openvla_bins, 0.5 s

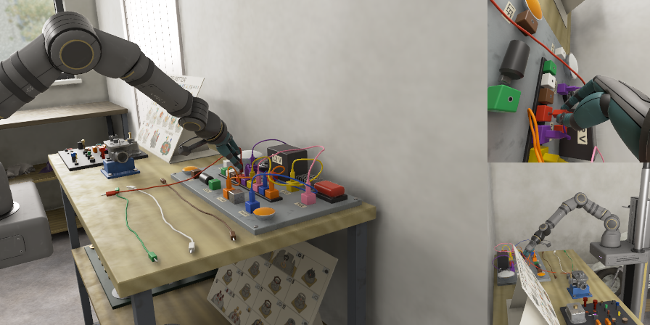R -12 4 1172, 54 80 27, 11 -39 92, 0, tips 12 29 105, 14 47 106, 5 37 55. Base. Camera 378, -6 -96 -26

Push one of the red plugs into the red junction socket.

129 137 129 128 128 128 0 130 145 118 132 112 117 128 128 128 128 128 128
